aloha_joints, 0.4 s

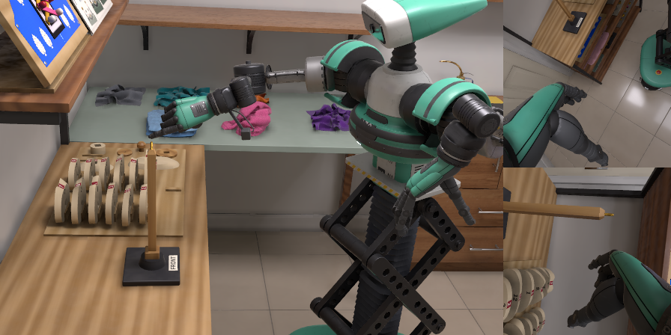R joints 80 41 -72 108 17 -90 16, 601 -201 317, 38 -71 -60, 91 41 9, 61, tips 15 -5 125, 15 99 125, 6 43 74, -10 40 66, -21 39 60. L joints 70 97 -42 97 108 -101 -43, 338 494 362, -23 27 -93, -60 72 36, 96, tips 15 12 123, 21 -106 124, 4 -106 125, -13 -107 122, -28 -104 102. Torso joints 285. Base. Camera 1141 1220 910, -44 -80 -41, -88 46 6
[1.213, 1.690, -0.727, 1.701, 1.894, -1.770, -0.758, 1.00, 0.015, 0.012, 0.123, 0.021, -0.106, 0.124, 0.004, -0.106, 0.125, -0.013, -0.107, 0.122, -0.028, -0.104, 0.102, 1.402, 0.717, -1.254, 1.879, 0.303, -1.570, 0.281, 0.64, 0.015, -0.005, 0.125, 0.015, 0.099, 0.125, 0.006, 0.043, 0.074, -0.010, 0.040, 0.066, -0.021, 0.039, 0.060, 0.285, 0.000, 0.000, 0.000]

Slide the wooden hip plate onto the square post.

[1.213, 1.691, -0.728, 1.703, 1.894, -1.768, -0.758, 1.00, 0.015, 0.012, 0.123, 0.021, -0.106, 0.124, 0.004, -0.106, 0.125, -0.013, -0.107, 0.122, -0.028, -0.104, 0.102, 1.413, 0.826, -1.112, 1.812, 0.494, -1.659, 0.342, 0.64, 0.015, -0.006, 0.125, 0.015, 0.099, 0.125, 0.006, 0.043, 0.074, -0.010, 0.040, 0.066, -0.022, 0.039, 0.060, 0.286, 0.000, 0.000, 0.000]
